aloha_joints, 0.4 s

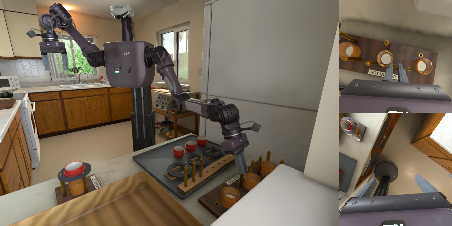R joints -9 139 37 122 -75 51 150, 374 -237 460, 0 0 -100, 0 -100 0, 110. L joints 16 26 37 68 -14 -75 32, 477 667 95, 20 33 -92, 85 -52 0, 12. Torso joints 818. Base. Camera 1059 557 452, -93 -27 -26, -27 96 -1
[0.274, 0.462, 0.641, 1.192, -0.248, -1.302, 0.559, 0.11, -0.149, 2.429, 0.646, 2.129, -1.302, 0.890, 2.621, 1.00, 0.818, 0.000, 0.000, 0.000]

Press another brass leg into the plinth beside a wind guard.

[0.275, 0.464, 0.632, 1.170, -0.241, -1.285, 0.560, 0.00, -0.152, 2.431, 0.647, 2.126, -1.301, 0.891, 2.621, 1.00, 0.818, 0.000, 0.000, 0.000]
